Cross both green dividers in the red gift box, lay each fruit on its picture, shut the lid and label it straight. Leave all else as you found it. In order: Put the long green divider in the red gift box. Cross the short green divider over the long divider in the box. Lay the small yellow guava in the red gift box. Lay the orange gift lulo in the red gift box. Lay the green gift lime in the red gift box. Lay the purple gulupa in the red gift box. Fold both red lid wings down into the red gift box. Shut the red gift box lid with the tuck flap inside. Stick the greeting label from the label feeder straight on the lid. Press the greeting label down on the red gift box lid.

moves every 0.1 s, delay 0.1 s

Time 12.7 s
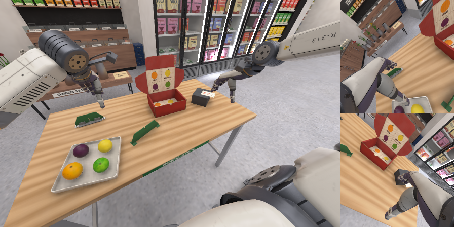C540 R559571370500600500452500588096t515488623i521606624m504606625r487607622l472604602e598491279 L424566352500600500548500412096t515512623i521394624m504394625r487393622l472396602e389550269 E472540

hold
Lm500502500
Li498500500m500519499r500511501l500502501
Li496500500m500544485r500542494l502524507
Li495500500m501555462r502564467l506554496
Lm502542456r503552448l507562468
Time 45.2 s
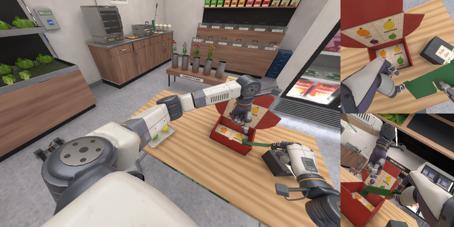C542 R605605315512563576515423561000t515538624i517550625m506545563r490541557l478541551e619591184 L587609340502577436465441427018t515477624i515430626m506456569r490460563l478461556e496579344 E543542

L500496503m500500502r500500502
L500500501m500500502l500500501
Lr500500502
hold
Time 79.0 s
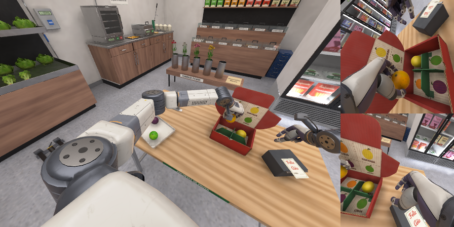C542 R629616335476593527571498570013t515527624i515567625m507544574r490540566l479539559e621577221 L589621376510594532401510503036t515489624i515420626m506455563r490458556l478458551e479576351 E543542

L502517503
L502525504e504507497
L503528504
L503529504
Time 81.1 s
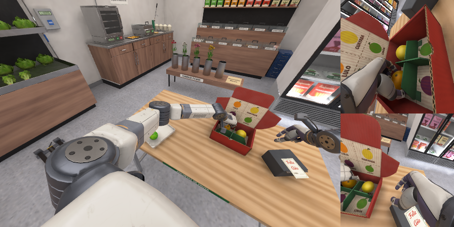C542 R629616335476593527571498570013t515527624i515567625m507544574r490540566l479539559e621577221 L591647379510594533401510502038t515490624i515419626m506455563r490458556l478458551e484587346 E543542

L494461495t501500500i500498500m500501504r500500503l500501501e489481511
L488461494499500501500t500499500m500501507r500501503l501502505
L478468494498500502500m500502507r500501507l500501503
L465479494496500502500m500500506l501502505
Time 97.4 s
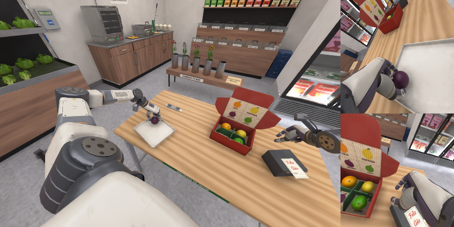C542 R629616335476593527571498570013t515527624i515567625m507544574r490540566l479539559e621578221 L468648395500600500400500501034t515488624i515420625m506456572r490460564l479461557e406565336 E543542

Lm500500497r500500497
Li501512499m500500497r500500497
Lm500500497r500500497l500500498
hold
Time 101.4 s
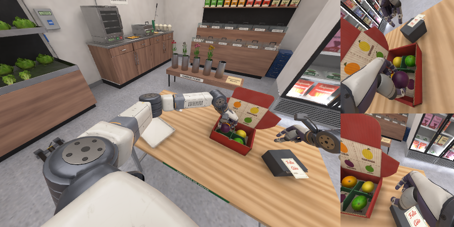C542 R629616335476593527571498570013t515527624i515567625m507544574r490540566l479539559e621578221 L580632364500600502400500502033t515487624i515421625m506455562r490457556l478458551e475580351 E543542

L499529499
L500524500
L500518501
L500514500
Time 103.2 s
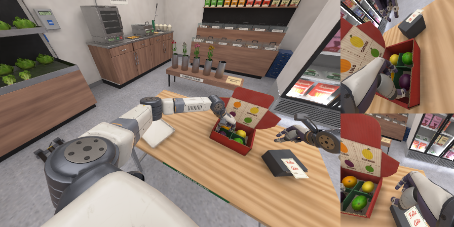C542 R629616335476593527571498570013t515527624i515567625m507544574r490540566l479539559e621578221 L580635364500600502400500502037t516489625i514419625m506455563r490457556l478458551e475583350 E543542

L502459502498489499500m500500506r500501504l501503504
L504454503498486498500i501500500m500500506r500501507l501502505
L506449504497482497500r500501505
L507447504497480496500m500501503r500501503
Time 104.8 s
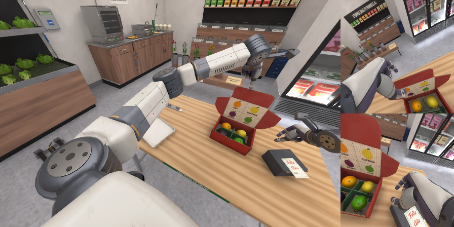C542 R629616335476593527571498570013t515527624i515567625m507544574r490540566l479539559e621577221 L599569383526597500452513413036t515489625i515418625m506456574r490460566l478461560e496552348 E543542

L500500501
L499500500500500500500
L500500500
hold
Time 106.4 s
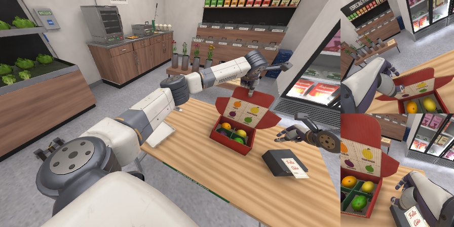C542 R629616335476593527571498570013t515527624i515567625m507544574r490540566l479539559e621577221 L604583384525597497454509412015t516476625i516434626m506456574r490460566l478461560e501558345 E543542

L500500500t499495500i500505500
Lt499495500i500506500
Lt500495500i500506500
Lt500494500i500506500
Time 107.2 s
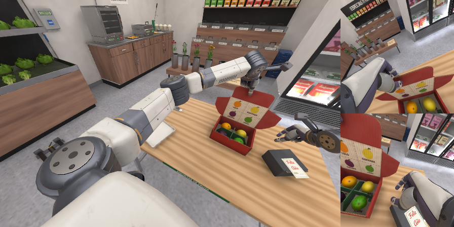C542 R629616335476593527571498570013t515527624i515567625m507544574r490540566l479539559e621577221 L604583384525597497454509412000t515463625i516447626m506456574r490460566l478461560e501558345 E543542

Li501505498
Lt502486495i502511496m500500498r500500498l501500498
Lt502478491i503518492m500500497r500500497
Lt503475489i503519491m500500497l501500497
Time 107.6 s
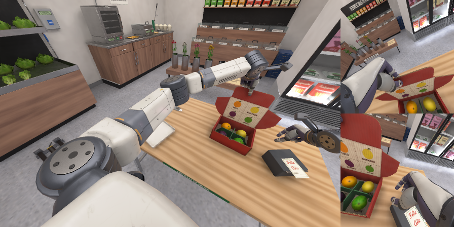C542 R629616335476593527571498570013t515527624i515567625m507544574r490540566l479539559e621577221 L604583384525597497454509412000t515463625i518451625m506456573r490460565l479461559e501558345 E543542

Lt503476490m500500497r500500497l501500497
Lt503478491i503520491m500500497r500500497
Lm500500497r500500497l500500498
Lm500500497r500500497l500500498
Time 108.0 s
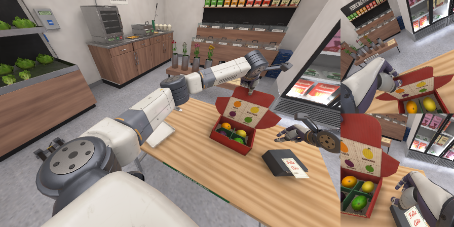C542 R629616335476593527571498570013t515527624i515567625m507544574r490540566l479539559e621577221 L604583384525597497454509412000t515461624i517449625m506456569r490460561l479461556e501558345 E543542

hold
Lm500500497r500499497l500499498
L499499498503500498500
L497499495506500496500m500500497l500499498e486504507
L495499493508500494500r499499498e480506509
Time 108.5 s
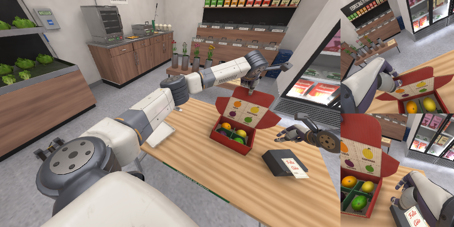C542 R629616335476593527571498570013t515527624i515567625m507544574r490540566l479539559e621577221 L604583384526597498454510412000t515461624i517450625m507456565r491459558l479460553e501558346 E543542

L493500492509500493500e478506510
L493500491511500492500m500499499r499499499l500499499e478510509
L492502490512500492500
L492502489513500490500
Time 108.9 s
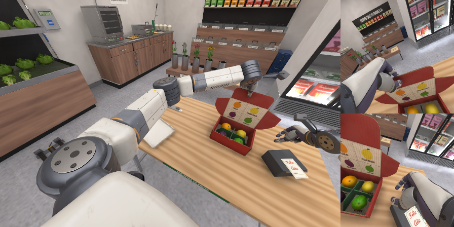C542 R629617335476593527571499570013t515527624i515567625m507544574r490540566l479539559e621578221 L603584382535593510456526414000t515462624i517450625m507456564r490458556l478459552e493562350 E543542

L491503488515501489500r500498499
L490505486517501488500
L489507485519500486500
L488510484522500484500e480530499
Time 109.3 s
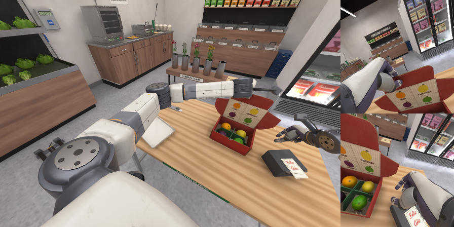C542 R629617335476593527571498570013t515527624i515567625m507544574r490540566l479539559e621578221 L600584377548583528461549422000t515462624i517450625m507455563r490457556l478458551e484569352 E543542

L488514484525500482500e482534496
L488519485526500481500e486538492
L489524486527499481500e490540488
L492529489527499481500e497538485
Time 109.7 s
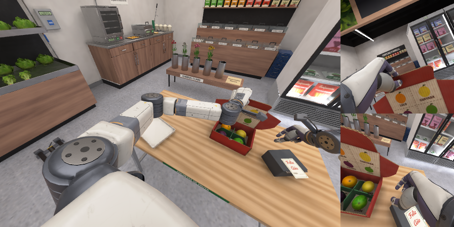C542 R629616335476593527571498570013t515527624i515567625m507544574r490540566l479539559e621578221 L595587371565556552476579444000t515462624i517450625m507455563r490457555l478458551e477582351 E543542

L495534494527500481500e505535483
L499539499527500481500e516532480
L502540504527500481500e529528476
L504531506520500486500
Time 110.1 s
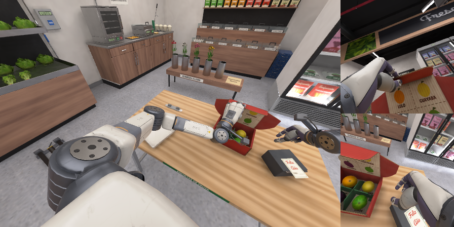C542 R629616335476593527571498570013t515527624i515567625m507544574r490540566l479539559e621578221 L593596368574515566501597478000t515461624i517449626m507455563r490457555l478458551e478595344 E543542

L504519506511500493500
L503501505498499502500t505479491i504521490
L502488504487499510500
L502481504482499513500
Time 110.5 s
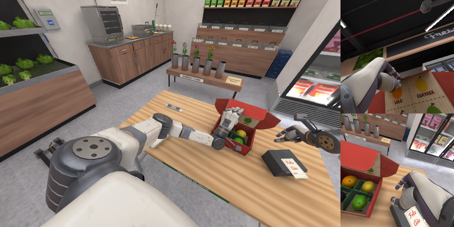C542 R629617335476593527571498570013t515527624i515567625m507544574r490540566l479539559e621578221 L594603369575492566514599497000t514461624i517449626m507455563r490457555l478458551e485600339 E543542

L503481505482499514500
L504483506483499513500e489483513
L504484506485500512500
L504487506487500510500
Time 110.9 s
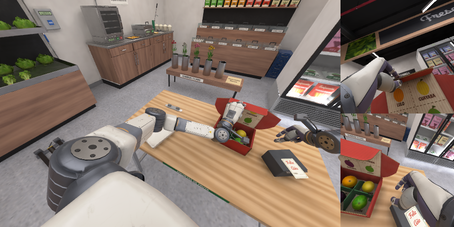C542 R629617335476593527571498570013t515527624i515567625m507544574r490540566l479539559e621578221 L595595371573523564496596471000t515462624i517450625m507455563r490457555l478458551e478594345 E543542

L504489506488500509500
L504490506489500508500
L504492505490500507500
L503494504494500505500
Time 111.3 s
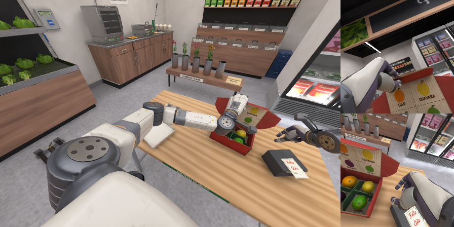C542 R629616335476593527571498570013t515527624i515567625m507544574r490540566l479539559e621578221 L596591373569543558484588455000t515462624i517450625m507455563r490457555l478458551e477589348 E543542

L501498502497500502500
hold
L500500500
hold
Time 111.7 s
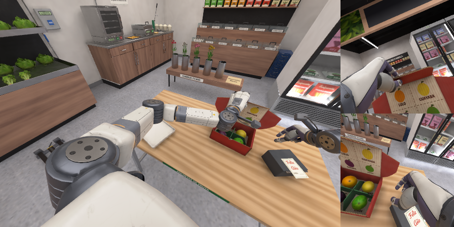C542 R629616335476593527571498570013t515527624i515567625m507544574r490540566l479539559e621578221 L597590374567549556481584450000t515461624i517450625m507455563r490457555l478458551e477587348 E543542

R502498501501500501500t500492500i500508500 Lt503487495i502512495
R509492504503501501500 Lt500498499i500502499
R517484509506502502500i500506500 L497498497t500502500i500498500
R526475514509503503500 L490493492t500504500i499497500e492494504
R530470518510503504500 L482488488499500501500t501507500i499490500m500500502r500501501l500501501
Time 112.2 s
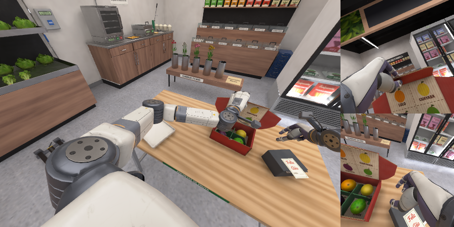C542 R633613337475592531572497569024t515520624i515574625m507544574r490540566l479539559e621577222 L596590373567549556481584450000t515463624i517448625m507455563r490457555l478458551e477587348 E543542

R527467522512504505500 L477484489497500502500t500520500i498477500m500499504r500501502l501502503
R520470524512503505500 L474484496492501503500t500515500i499480500m500500505r500502506l501502505
R511480522512502503500 L474485511486503505500m500501507r500501504
R505490517509502501500 L474489524481505508500m500501505r500501506
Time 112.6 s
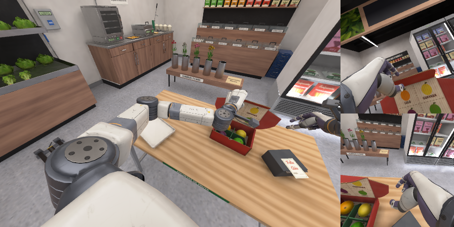C542 R643600346470584546576492565025t515519624i515574625m507544574r490540566l479539559e620574228 L588584369566553553479581446021t515478624i515429626m507455567r490458558l479460554e470583351 E543542

R501497509 L475495534476506509500m500501505r500501505l500500502e465468510
R500499503502501500500 L477501539473507509500e468466508
L482508542472507509500l500500502
L486514543472507509500m500500501r500500501
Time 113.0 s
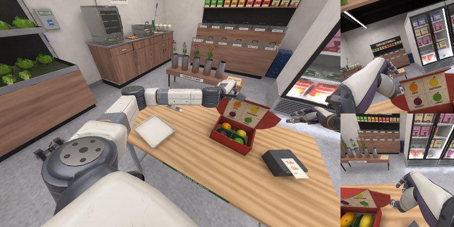C542 R644597351470579553577487563025t515519624i515574625m507544574r490540566l479539559e618575230 L578583380562573528466558426025t515481624i515425625m507456573r490460565l478461557e456572355 E543542

L489518546472506509500r500500501l500500502e501485502
L490520547473505508500e512501500
L491521544474504507500e525507500
L492521537477503507500
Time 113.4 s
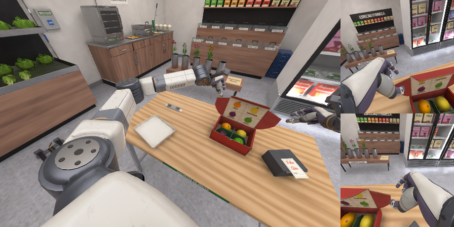C542 R644597351470579553577487563025t515519624i515574625m507544574r490540566l479539559e618575230 L572590398554584493454522414025t515481624i515425625m507456574r490460566l478461559e456566356 E543542

L495518528481502506500l501500500
L497514517487501504500
R500500499 L499507507494500502500
L499502502
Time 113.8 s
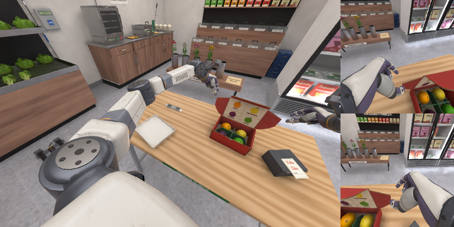C542 R644598351470579553577487563025t515519624i515574625m507544574r490540566l479539559e618575230 L569597409547582467451494413025t515481624i515425625m507456574r490460566l479461559e467567355 E543542

hold
hold
R498507504501499500500t500504500i500497500 L503507497t500497500i500503500
R496513509501498499500t500505500i500495500 L507513493501500500500t500495500i500505500
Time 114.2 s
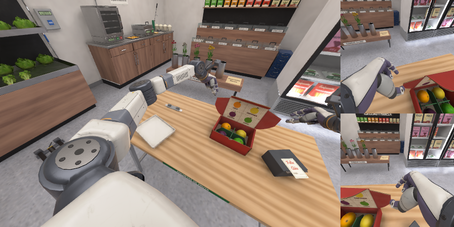C542 R644598350470579553577487563025t515519624i515574625m507544574r490540566l479539559e618575230 L569597409547582467451493413025t515481624i515425625m507456574r490460566l479461559e468567355 E543542

R494517512 L509518491501500499500
R494516512501499499500t500504500i500495500 L509517492501500499500t500496500i500505500
R494516510t500503500i500495500 L507516493t500497500i500505500
R495514509t500503500i500495500 L508514493t500497500i500505500
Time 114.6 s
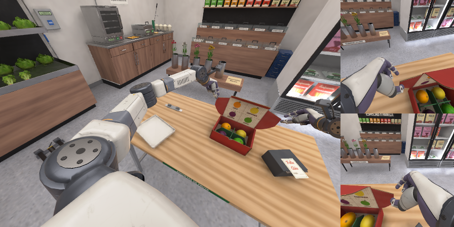C542 R642603354470579554575485564017t515524624i515569625m507544574r490540566l479539559e616578233 L572603406547582468451494413017t515476624i515430625m507456574r490460566l479461559e468570354 E543542

R496510507t500503500i500495500 L507512495t500496500i500505500
R497508506t500504500i500495500 L506509497t500496500i500505500
R498505503t500504500i500495500 L503505498t500496500i500505500
Rt500504500i500495500 Lt500496500i500505500
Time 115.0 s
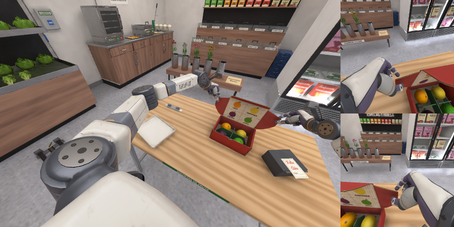C542 R640608358470579554575485564011t515528624i515563626m507544574r490540566l479539559e614580236 L575608404547582468451494413010t515472624i515436626m507456574r490460566l479461559e470573354 E543542

Rt500504500i501495500 Lt500496500i501505500
Rt500504500i501494500 Lt500496500i501505500
Rt500504500i501494500 Lt500496500i501506500
Rt500504500i501494500 Lt499496500i500505500
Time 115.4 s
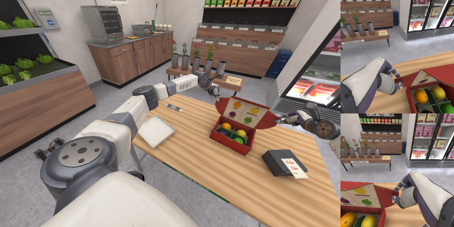C542 R640608358470579554575485564003t515532624i516557626m507544574r490540566l479539559e614580236 L575609404547582468451494413003t515467624i516442626m507456574r490460566l479461559e470573354 E543542

Rt500504500 Lt500496500i501506499
Rt500504500 Lt500496500i500504499
Rt500501499i500498499 Lt500496500i500501500
Rt500508497i501490496m500499499r500500499l500500499 Lt500496499i500505499
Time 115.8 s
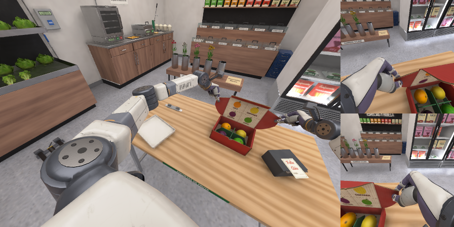C542 R640608358470579554575485564000t515536625i517552626m507544574r490540566l479539559e614580236 L575609404547582468451494413000t515463624i517447626m507456574r490460566l479461559e470573354 E543542

Rt502516494i503482493m500500497r500500497l501500497 Lt501489496i502513495m500500498r500500498l500500498
Rt502521492i504479491 Lt502482492i504521490m500500497r500500497
Rm500500497r500500497l501501497 Lt502480492i504521490m500500497l501500497
Rt503522492m500500497r500500497l501501497 Lt503479491m500500497r500500497
